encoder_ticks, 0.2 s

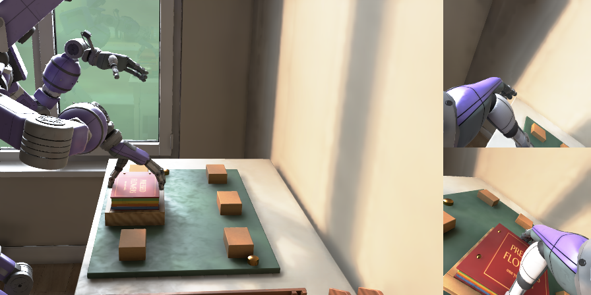R joints 109 64 -92 138 -141 83 -91, 452 -196 87, 3 0 -100, 98 -18 3, 96, tips 15 -22 117, 20 115 119, 4 114 121, -12 114 118. L joints 49 45 23 127 69 -79 73, 504 267 309, 39 -80 -45, -90 -44 0, 96, tips 15 12 123, 21 -106 124, 4 -106 125, -13 -107 122. Torso joints 377. Base. Camera 262 -1482 625, 30 90 -31, 95 -30 5
3286,2780,1006,3616,441,2988,1008,96,15,-22,117,20,115,119,4,114,121,-12,114,118,2605,2561,2305,3491,2828,1153,2878,96,15,12,123,21,-106,124,4,-106,125,-13,-107,122,377,0,0,2048

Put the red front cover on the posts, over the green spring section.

3286,2782,1006,3616,442,2987,1007,96,14,-16,119,21,105,123,4,110,122,-11,111,119,2605,2561,2305,3491,2828,1153,2878,96,15,12,123,21,-106,124,4,-106,125,-13,-107,122,377,0,0,2048
